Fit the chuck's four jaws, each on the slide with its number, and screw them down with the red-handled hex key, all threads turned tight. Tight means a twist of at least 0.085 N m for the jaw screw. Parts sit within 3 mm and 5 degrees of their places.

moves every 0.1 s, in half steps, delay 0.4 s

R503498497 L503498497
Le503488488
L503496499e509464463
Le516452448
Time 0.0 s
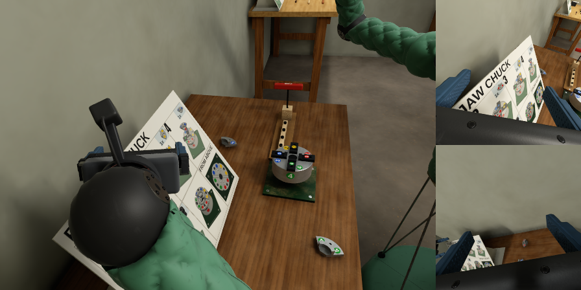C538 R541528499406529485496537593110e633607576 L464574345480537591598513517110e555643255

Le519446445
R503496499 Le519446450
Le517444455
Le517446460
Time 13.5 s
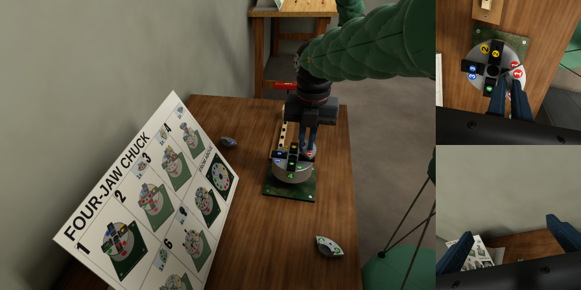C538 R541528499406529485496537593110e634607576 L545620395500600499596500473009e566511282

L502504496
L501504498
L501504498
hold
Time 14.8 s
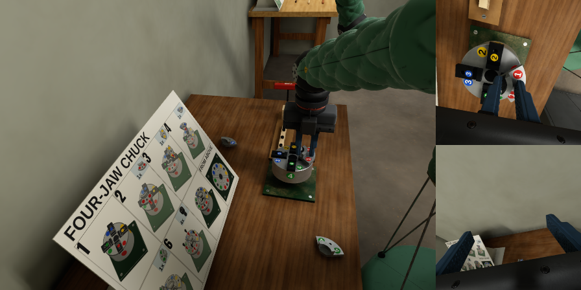C538 R541528499406530485497537593110e634607576 L545624395500600500596500473020e564513283

L456480420500526500500
L452488410500530500500
L447494405500532500500
L448496408500532500500e512544427
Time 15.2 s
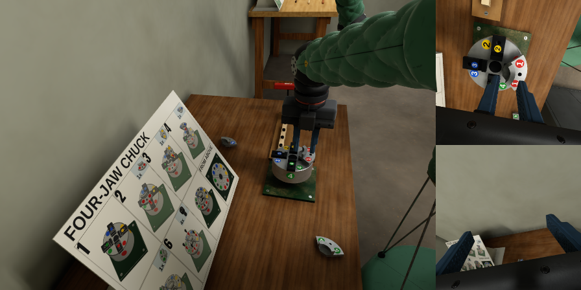C538 R541528499406529485496537593110e634607576 L543618392500600500595500468026e566513279

L450498409499530502500e516540433
L450496409499530502500e517542435
L449498406500532500500e518546438
L447498405500532500500
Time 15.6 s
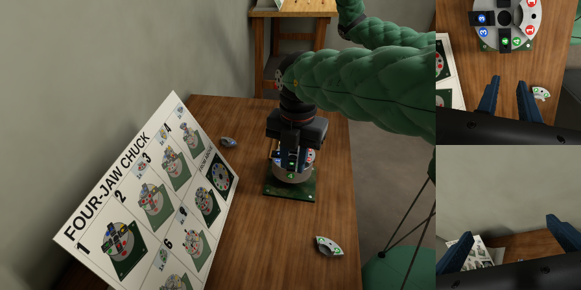C538 R541528498406529485496537593110e634607576 L530616370501600500583500445026e571523256

L447500405500532500500
L450498409499530502500e515540454
L449500406499532502500e518538458
L449506406497532501500e514538462
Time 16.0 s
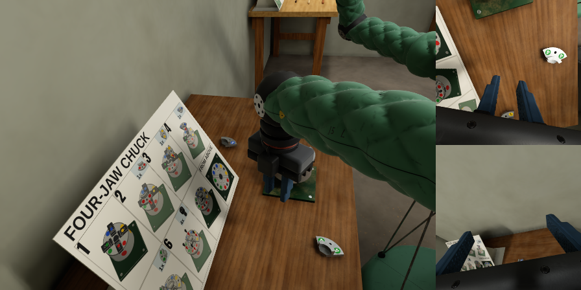C538 R541528499406529485496537593110e634607577 L520616353500600501570500429026e575530245

L452520410500530500500e509540469
L452530414500530500500
L458546425499530502500
L469560445499528502500
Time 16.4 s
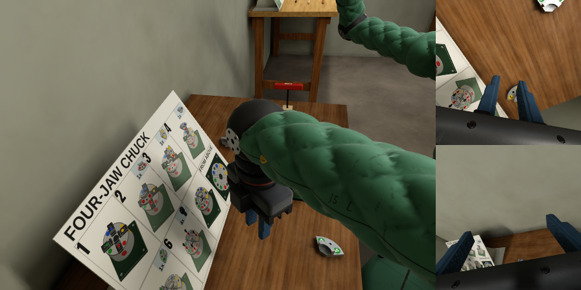C538 R541528499406529485496537593110e634607577 L508617331500600500549500413026e582541230

L483564464500524500500
L493556482500518500500e484526502
L499538493499512502500
L501514498
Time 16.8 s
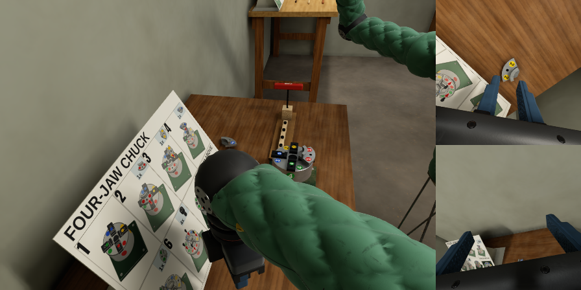C538 R541528499406530485496537593110e634607577 L499625317500600501532500405026e584548225

hold
hold
hold
L503520499
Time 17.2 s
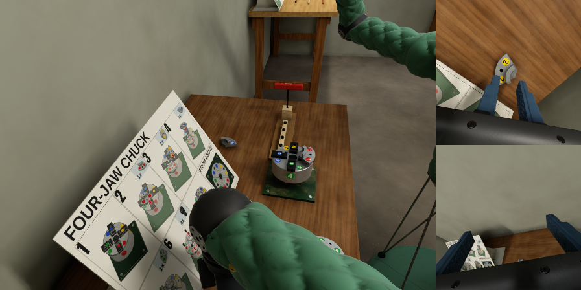C538 R541528499406530485497537593110e634607577 L497636313500600500520500402026e582554223

L504542500
L505548498
L503536499
L503518499e488504508
L503504499
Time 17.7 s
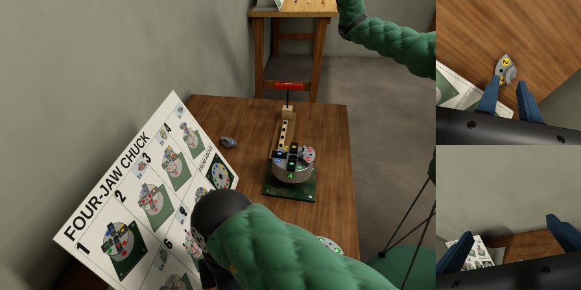C538 R541528499406529485496537593110e634607577 L497637313500600500520500402026e582554223

hold
L503500497500500500474
hold
hold
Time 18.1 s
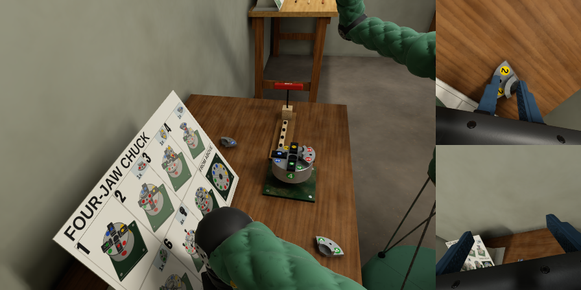C538 R541528499406530485497537593110e634607577 L497646313500600500520500402026e580558223

hold
hold
hold
hold
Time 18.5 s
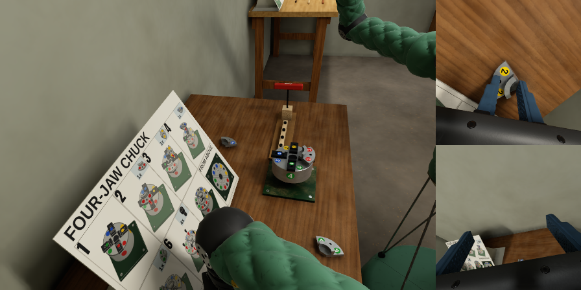C538 R541528499406530485497537593110e634607577 L498646313500600500520500402023e581557223

hold
L503474499500502500500
L502450501500504500500
L506424507500508500500e503476508
L509408515500510500500e503466512
L517400531500512500500e499460517
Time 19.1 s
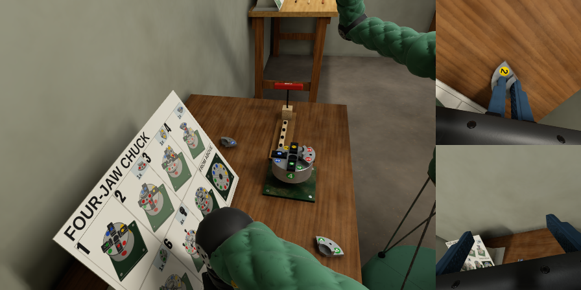C538 R541528499406530485497537593110e634607577 L498646313500600500520500402009e581557223

L525406548500512500500e492462525
L533424564500512500500e484464532
L539444577500512500500e475466539
L545462589501512498500e467468547
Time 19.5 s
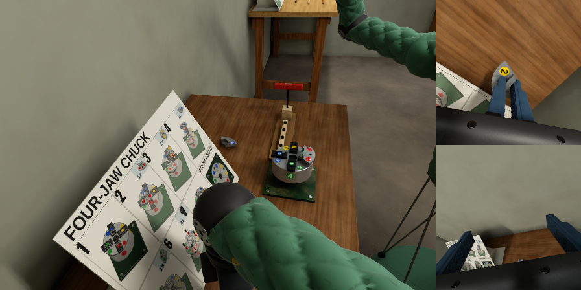C538 R541528499406530485497537593110e634607577 L499629316500600500514500401009e583550224

L549478595501512498500e463470551
L550490597502512501500e459476556
L549494595502512501500e458478558
L549498595500512500500e454482563
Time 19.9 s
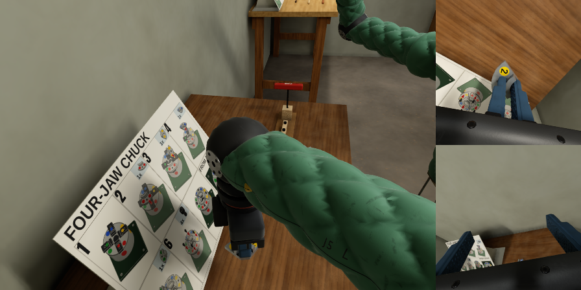C538 R541528499406530485497537593110e634607577 L506615331500600500505500400009e580542231

L550498597500512500500e453482569
L549496595503512499500e457480571
L550496597503514499500e457480575
L547496594502512501500e456482581
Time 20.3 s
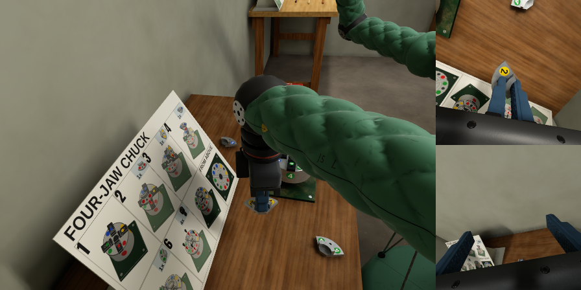C538 R541528499406530485497537593110e634607577 L515613349500600500497500400009e575537239

L548498597500512500500e455484585
L548498597500512500500e457486586
L550502597502512501500e459490591
L546506590502512501500e462494588
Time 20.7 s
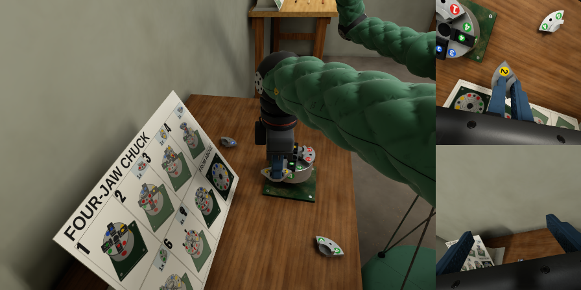C538 R541528499406530485497537593110e634607577 L526613373500600500486500401009e564530258

L540512578503510499500e465500581
L526524550503508499500
L514534523500506500500
L507524505
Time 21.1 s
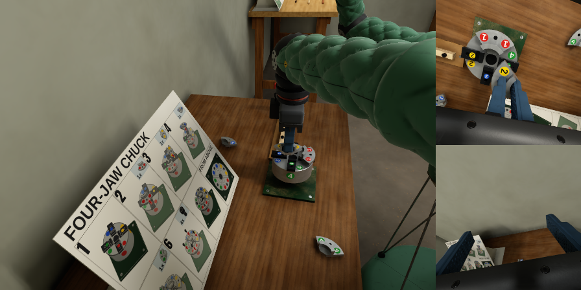C538 R541528499406530485497537593110e634606576 L536614394500600499478499402009e557527276

hold
hold
hold
L501502498
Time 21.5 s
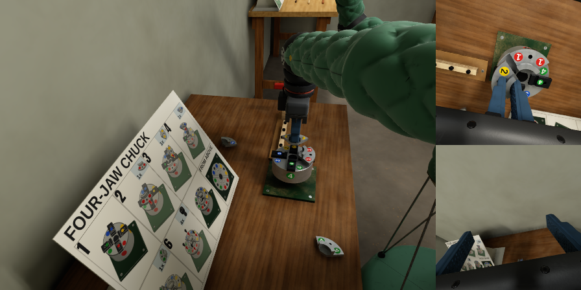C538 R541528499406530485497537593110e634606576 L540619404500600500473500404009e553528283

L501508498
L501510498
L501506498
L501506498
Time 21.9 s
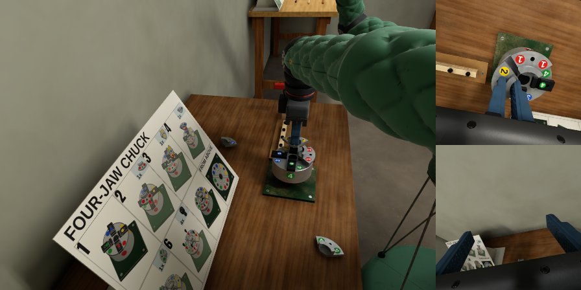C538 R541528499406529485497537593110e634606577 L541620404500600500473500404009e553528284

L503506499
hold
hold
L503498499502500501511
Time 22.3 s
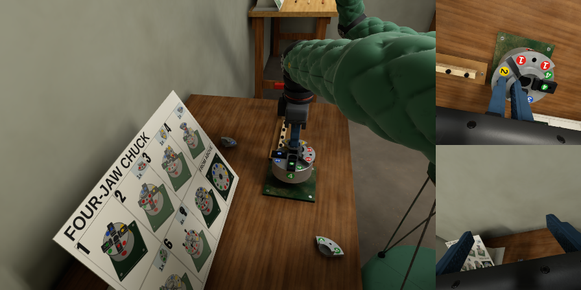C538 R541528499406530485497537593110e634606577 L540623404500600500473500404009e552529284

hold
hold
hold
L501494498501500498506
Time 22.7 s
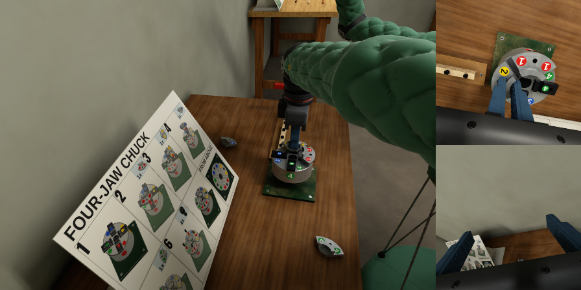C538 R541528499406529485496537593110e634606577 L540624404500600500473500404009e552530284

L498478499500502500500
L493464506500504500500e500492511
L472464525500510500500e491498531
L446474544500514500500
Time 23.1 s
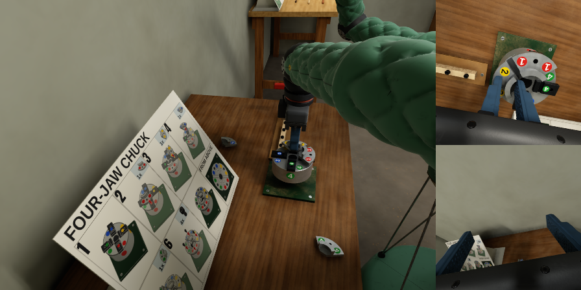C538 R541528499406530485497537593110e634606577 L540624404500600500473500404026e552530284

L430486557500516500500
L423490563500518500500
L424494565502520501500e465530576
L427496564501520503500
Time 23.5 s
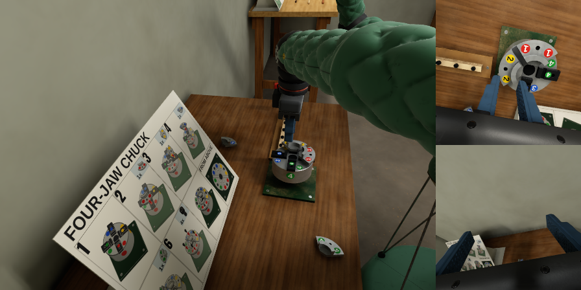C538 R541528499406529485497537593110e634606577 L534617409500600500466500406026e551529288

L425502564501520503500
L425512564501520503500e467546582
L428526561502520501500e470550581
L434540557502520501500e470556581
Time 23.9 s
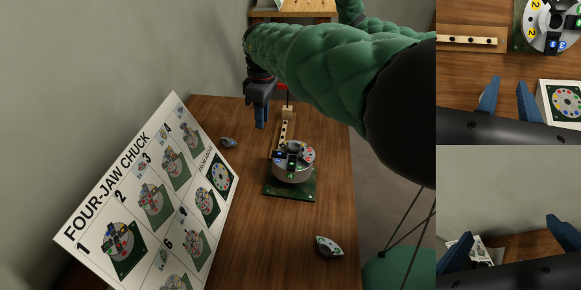C538 R541528499406530485497537593110e634606576 L519616421501600500455501411026e546533298

L449556543501518503500
L466562529501516503500
L481560514501512503500
L494548504499510502500e487536525
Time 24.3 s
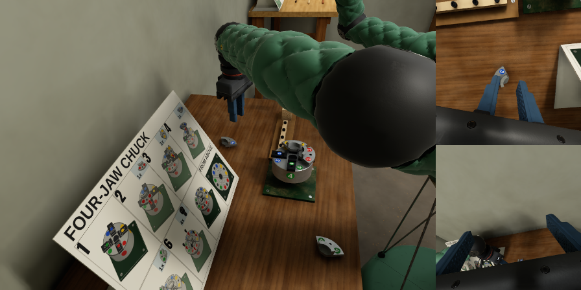C538 R541528499406530485497537593110e634606577 L503621435501600500442501418026e540541313

L500524500
hold
L503498499502500501500
hold
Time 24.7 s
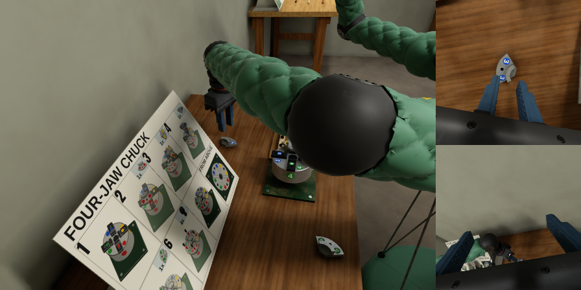C538 R541528499406530485497537593110e634606576 L496635441500600500433500425026e535552323

L502502496
L502520496
L500540496
L499544497
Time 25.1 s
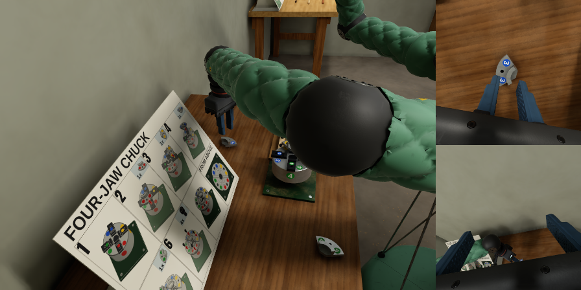C538 R541528499406529485497537593110e634606577 L496636441500600500433500426026e535553323

L501536498e493524517
L503520499e496516515
hold
hold
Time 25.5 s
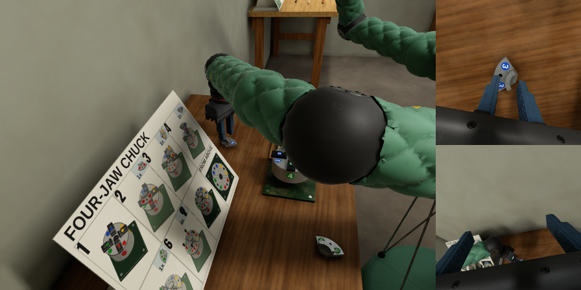C538 R541528499406530485497537593110e634606577 L496642441500600500433500426026e534556323

L503496497500500500474
hold
hold
hold
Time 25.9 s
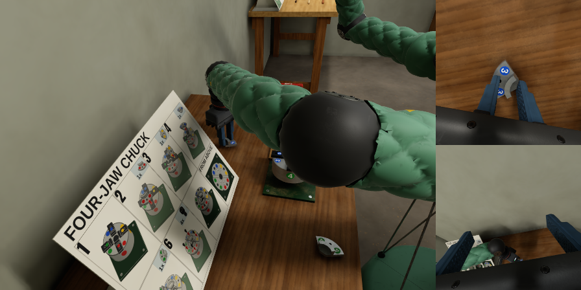C538 R541528499406529485497537593110e634606577 L496646441500600500433500426026e533557323

hold
hold
hold
hold
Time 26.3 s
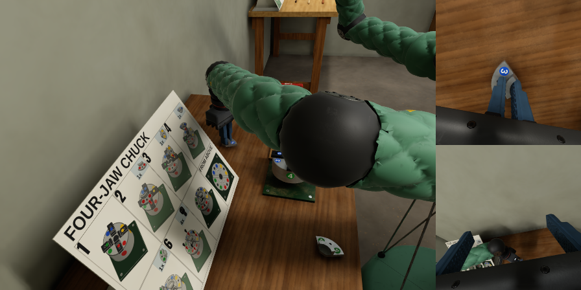C538 R541528499406530485497537593110e634606577 L496646441500600500433500426010e533557323

L501480498500492500500
L501460498500484500500
L504440495500468500500
L508426491500450500500e514458504
L514410482500436500500e521440496
L525404472500426500500e528432486
L536410457500422500500e532430470
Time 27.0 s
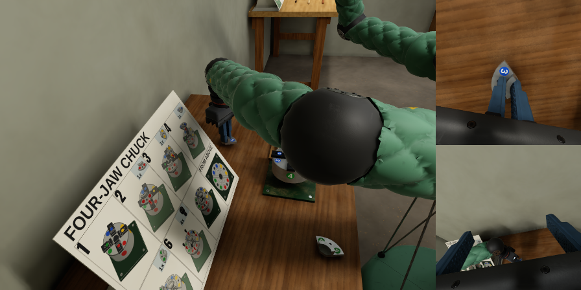C538 R541528499406530485497537593110e634606577 L496641441500600500439500421009e534554323

L548426444501422498500e534434460
L556444430501420498500e539434449
L564464423501422498500e541440446
L567482420500422500500e541446446
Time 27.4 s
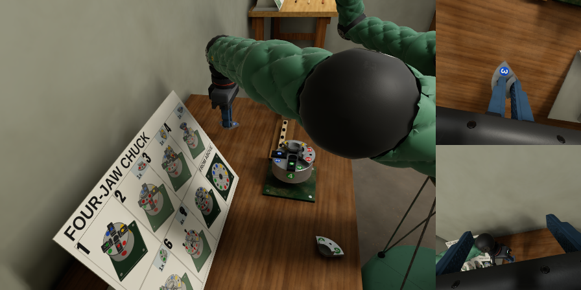C538 R541528499406529485496537593110e634606577 L500623437500600500484500401009e541538317

L567494420498422499500e544448449
L569500421499422497500e546450452
L570504419499424497500e548450453
Re491510496 L563510425501428498500e544456462
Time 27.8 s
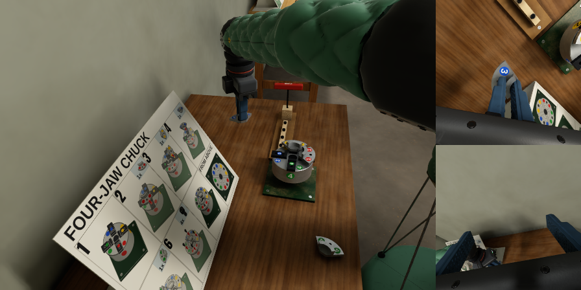C538 R541528499406529485496537593110e634606577 L512613422500600501541501409009e551522303

L550516439500440500500
L532528461498456499500
L514532482498472499500
L504520495500486500500
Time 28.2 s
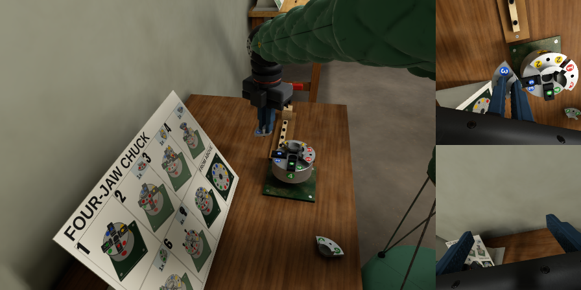C538 R541528499406529485496537593110e634606577 L525614407500600500580500440009e560513294

hold
L503496497
L503496497
hold
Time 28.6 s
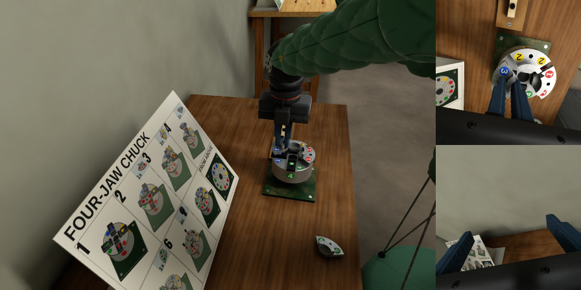C538 R541528499406529485497537593110e633607576 L532620399500600500596500471009e566507291

L501502498
L503506499
L503506499
L503506499
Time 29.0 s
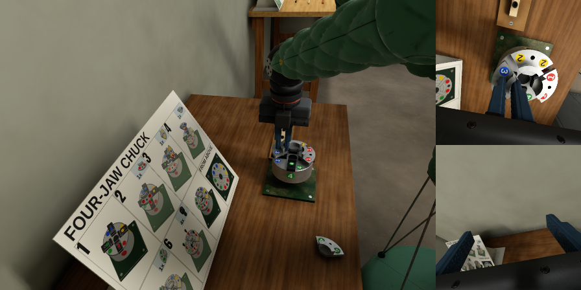C538 R541528499406529485496537593110e633607576 L532621399500600501596500472009e566507291

L503506499
L503506499
hold
hold
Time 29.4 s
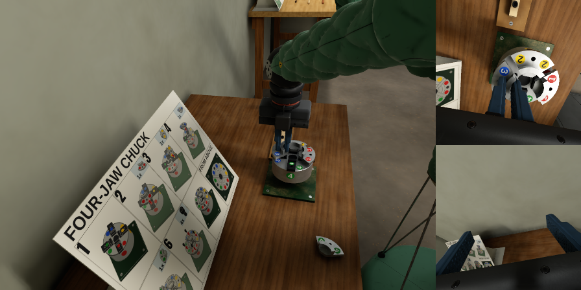C538 R541528499406530485497537593110e633607576 L532622399500600500596500472009e565508291

L502500496500500500511
hold
hold
hold
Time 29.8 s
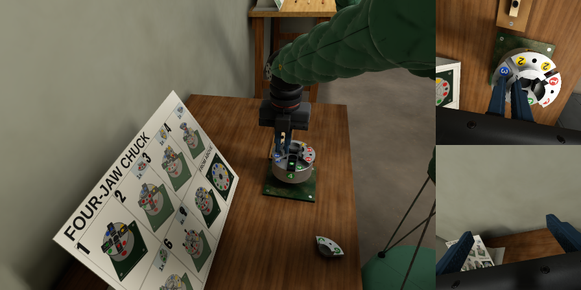C538 R541528499406529485497537593110e633607576 L532624399500600500596500472009e565508292

L503494499500500500506
L503480497500502500500
L503466493500508500500
L508466475500524500500e506506472
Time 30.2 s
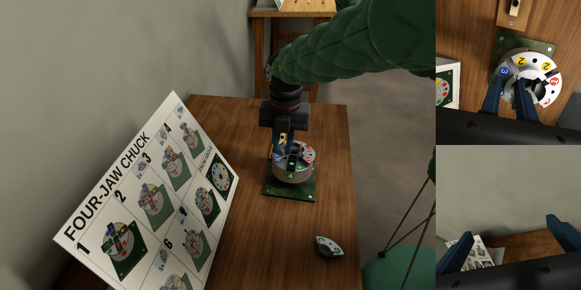C538 R541528499406530485497537593110e633607576 L532624399500600500596500472020e565508292

L515474454500542500500e504518450
L520482433500560500500e503532421
L522488418500572500500e504544408
L525492411500578500500e510550400
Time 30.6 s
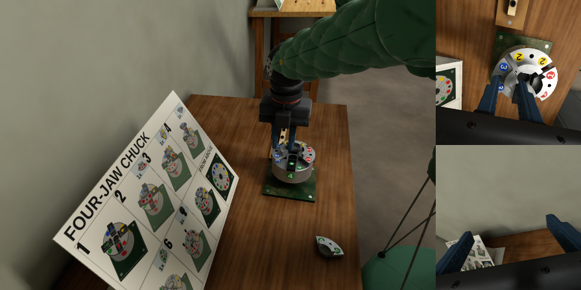C538 R541528499406529485496537593110e633607576 L532620398500600500595500468026e566508290

L528496410500580500500e514554402
L527498411500580500500e518556403
L527500411500578500500e522558407
L526508409500580500500e527562407
